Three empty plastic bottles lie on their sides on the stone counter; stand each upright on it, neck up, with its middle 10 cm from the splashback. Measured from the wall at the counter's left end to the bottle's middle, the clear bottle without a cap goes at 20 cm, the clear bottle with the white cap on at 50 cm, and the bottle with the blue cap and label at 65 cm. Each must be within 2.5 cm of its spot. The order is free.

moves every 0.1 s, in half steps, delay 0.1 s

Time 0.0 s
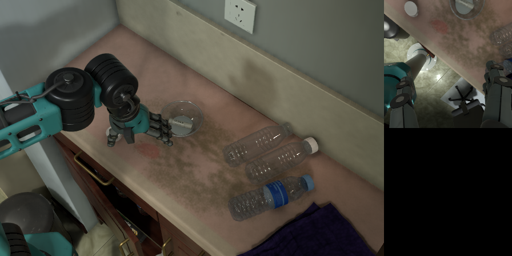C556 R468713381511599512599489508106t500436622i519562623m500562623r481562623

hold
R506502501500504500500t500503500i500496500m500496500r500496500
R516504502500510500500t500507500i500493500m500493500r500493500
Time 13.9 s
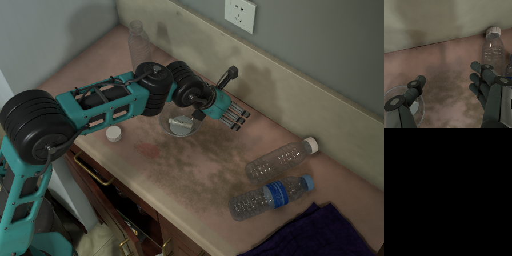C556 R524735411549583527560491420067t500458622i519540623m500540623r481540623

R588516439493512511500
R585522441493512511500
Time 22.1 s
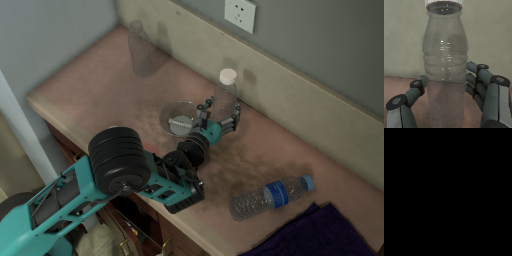C556 R517747426552504585585495448055t500462622i519533623m500532623r481531623

R500502500
hold
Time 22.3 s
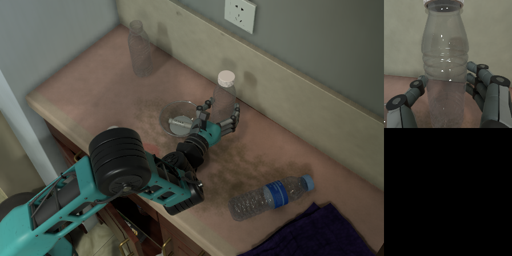C556 R517748426552504585585495448055t500462622i519533623m500532623r481531623

hold
R498502496
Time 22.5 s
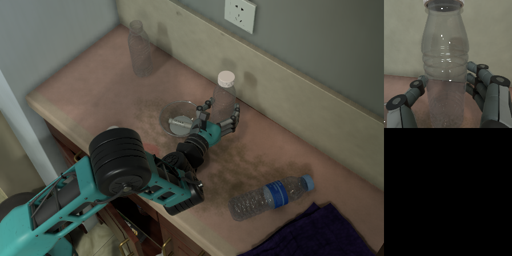C556 R517748426552504585585495448055t500462622i519533623m500532623r481531623

R495502492
R495504490
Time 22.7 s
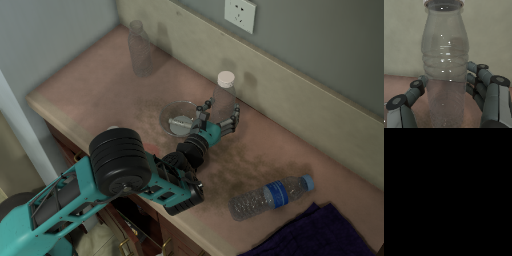C556 R516748425552504585585495448055t500462622i519533623m500532623r481531623

R495504490
hold
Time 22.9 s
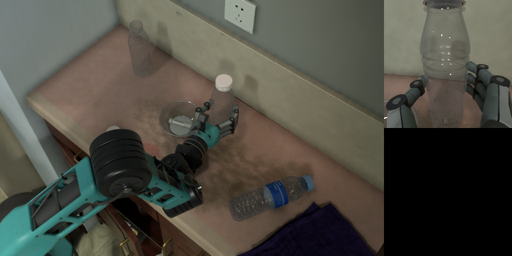C556 R516748424552504585585494448055t500462622i519533623m500532623r481531623

hold
hold
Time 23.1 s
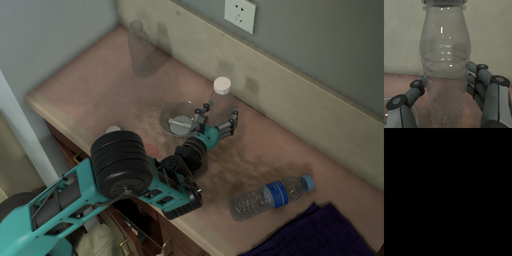C556 R516748424552504585585495448055t500462622i519533623m500532623r481531623

R500502500500502500500t500503500i500499500m500499500r500498500
R500502500500504500500t500499500i500499500m500499500r500499500
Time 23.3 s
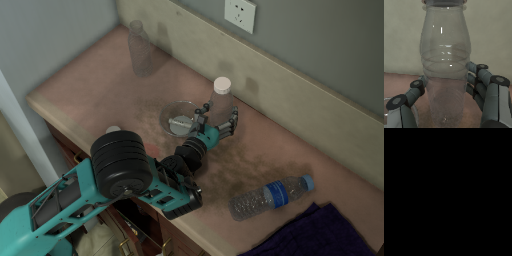C556 R516748424553504585585495447055t500462622i519533623m500532623r481531623

Ri500501500m500501500r500501500
Rt500499500
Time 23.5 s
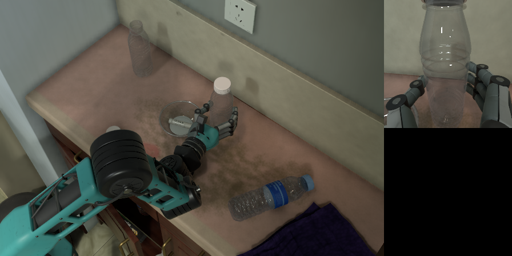C556 R516748424554504584584494446056t500461622i519533623m500532623r481531623

Rt500499500i500502500m500502500r500501500
R498498498t500499500i500502500m500502500r500502500
R496498496496500502500t500495500i500506500m500506500r500505500
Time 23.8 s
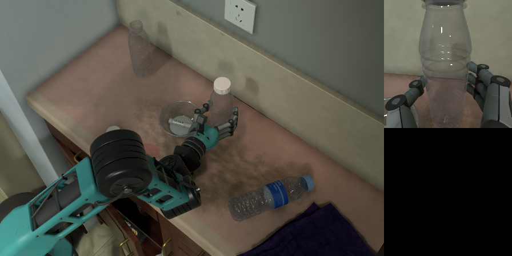C556 R515748424554504584584495446058t500460622i519535623m500534623r481533623

R495496492490502505500t500492500i500509500m500510500r500511500
R488492485483504512500t500492500i500509500m500510500r500511500
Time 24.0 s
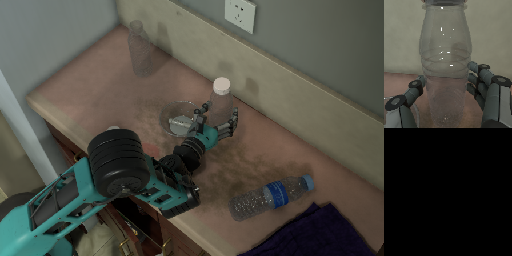C556 R515748423554507584584494446066t500457622i519539624m500538624r481537623

R484490475475506516500t500496500
R483486466473506517500
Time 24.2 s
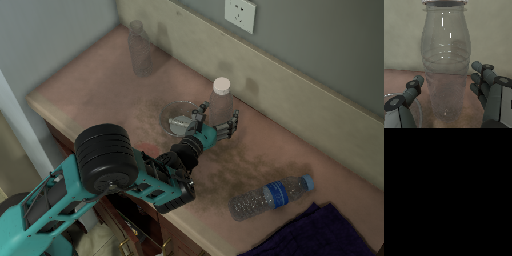C556 R513747421555517582583494445075t500453622i519544624m500544624r481543623

R484484461473504517500
R486478461472504519500
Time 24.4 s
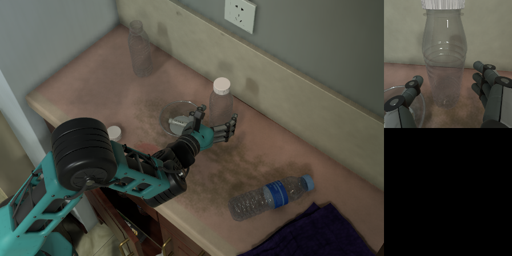C556 R512746416555528579583494444076t500454622i519544624m500545623r481544623

R490476461472504519500
R500474462474504519500
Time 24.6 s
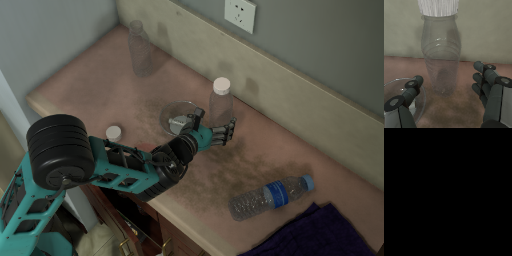C556 R510744412554540574583494444076t500454622i519544624m500545623r481544623

R509474465474502519500
R508478475479502516500
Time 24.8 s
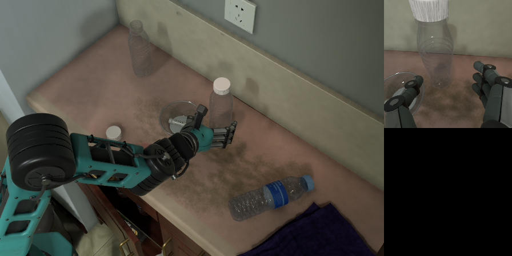C556 R511741408551550570582494444076t500454622i519544624m500545623r481544623

R505486485487502511500
R504494496
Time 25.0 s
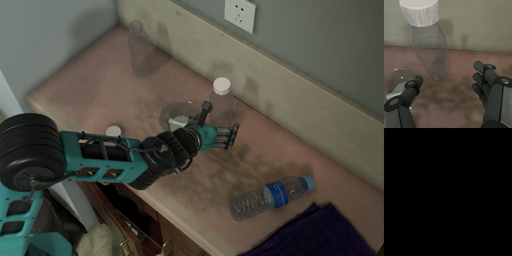C556 R512740406549556566582495443076t500454622i519544624m500545623r481544623

hold
hold
